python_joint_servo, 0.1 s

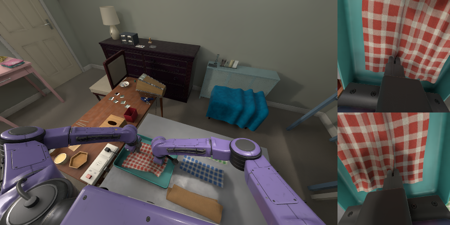R joints 71 -2 73 87 -83 -88 38, 343 113 18, 0 0 -100, 99 -13 0, 2. L joints 75 71 69 120 -93 -74 -22, 372 290 18, 0 0 -100, -99 13 0, 2. Torso joints 775. Base. Camera 126 18 729, 64 15 -75, 23 -97 0
right.servo_j([1.241, -0.039, 1.276, 1.516, -1.455, -1.528, 0.662])
right.gripper.move(0.002)
left.servo_j([1.313, 1.247, 1.202, 2.088, -1.628, -1.290, -0.380])
left.gripper.move(0.002)
torso.move(0.775)
base.move(0.000, 0.000, 0.000)

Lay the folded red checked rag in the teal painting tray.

right.servo_j([1.272, -0.032, 1.285, 1.545, -1.426, -1.544, 0.679])
right.gripper.move(0.003)
left.servo_j([1.339, 1.268, 1.206, 2.119, -1.602, -1.322, -0.372])
left.gripper.move(0.003)
